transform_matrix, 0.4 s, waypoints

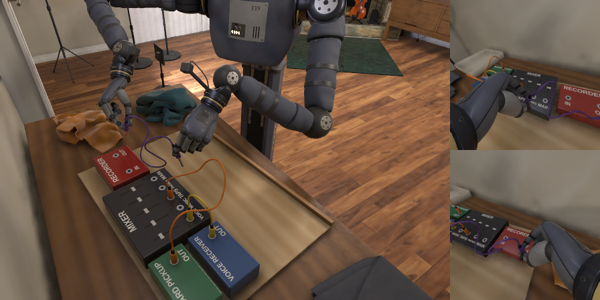R 488 -236 140, 23 53 -81, 92 -40 0, 2, tips 13 34 124, 16 58 126, 7 45 63, -10 43 57, -22 42 51. L 542 -27 148, 22 -46 -86, -96 -24 -12, 3, tips 13 -34 124, 16 -58 126, 7 -45 64, -10 -43 57, -22 -41 51. Base. Camera 1064 330 639, -72 -31 -62, -40 92 0
right matrix: 0.324 0.918 0.228 0.488 0.746 -0.396 0.534 -0.236 0.581 -0.003 -0.814 0.140; gripper: 0.002; thumb: 0.013 0.034 0.124; index: 0.016 0.058 0.126; middle: 0.007 0.045 0.063; ring: -0.010 0.043 0.057; little: -0.022 0.042 0.051
left matrix: 0.150 -0.963 0.225 0.542 -0.857 -0.240 -0.457 -0.027 0.494 -0.124 -0.861 0.148; gripper: 0.003; thumb: 0.013 -0.034 0.124; index: 0.016 -0.058 0.126; middle: 0.007 -0.045 0.064; ring: -0.010 -0.043 0.057; little: -0.022 -0.041 0.051
base: 0.000 0.000 0.000

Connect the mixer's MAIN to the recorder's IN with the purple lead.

right matrix: 0.269 0.923 0.275 0.554 0.642 -0.385 0.663 -0.192 0.718 -0.002 -0.696 0.137; gripper: 0.000; thumb: 0.016 0.048 0.120; index: 0.018 0.045 0.122; ring: -0.011 0.043 0.056; little: -0.021 0.041 0.051
left matrix: 0.217 -0.936 0.277 0.568 -0.678 -0.348 -0.647 -0.067 0.702 -0.047 -0.710 0.140; gripper: 0.000; thumb: 0.015 -0.042 0.122; index: 0.017 -0.049 0.123; middle: 0.007 -0.045 0.063; ring: -0.011 -0.043 0.056; little: -0.021 -0.041 0.051
